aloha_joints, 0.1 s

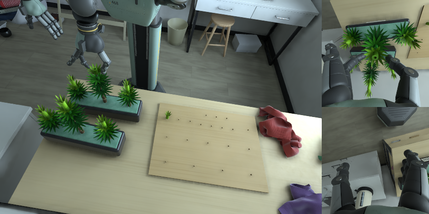R joints 154 62 -133 135 -83 30 64, 371 -320 252, 0 0 -100, 0 100 0, 126, tips 0 -75 145, 23 74 147, 0 74 147, -23 74 147. L joints 134 16 -116 98 -69 33 81, 540 55 301, 13 -2 -99, 0 100 -2, 48, tips 0 34 145, 23 -93 137, 0 -31 146, -23 -92 138. Torso joints 694. Base. Camera 941 411 805, -54 -11 -84, -31 95 8
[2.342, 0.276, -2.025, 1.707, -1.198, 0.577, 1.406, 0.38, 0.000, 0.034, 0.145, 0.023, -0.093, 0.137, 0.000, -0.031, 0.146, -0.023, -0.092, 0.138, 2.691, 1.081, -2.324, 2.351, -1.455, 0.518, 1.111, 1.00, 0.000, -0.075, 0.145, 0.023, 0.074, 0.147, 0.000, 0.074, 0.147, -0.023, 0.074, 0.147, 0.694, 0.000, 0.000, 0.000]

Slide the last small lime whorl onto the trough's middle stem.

[2.333, 0.279, -2.025, 1.716, -1.194, 0.564, 1.412, 0.26, 0.000, 0.032, 0.144, 0.023, -0.096, 0.134, 0.000, -0.028, 0.146, -0.023, -0.096, 0.134, 2.691, 1.081, -2.323, 2.352, -1.455, 0.518, 1.111, 1.00, 0.000, -0.075, 0.145, 0.023, 0.074, 0.147, 0.000, 0.074, 0.147, -0.023, 0.074, 0.147, 0.694, 0.000, 0.000, 0.000]
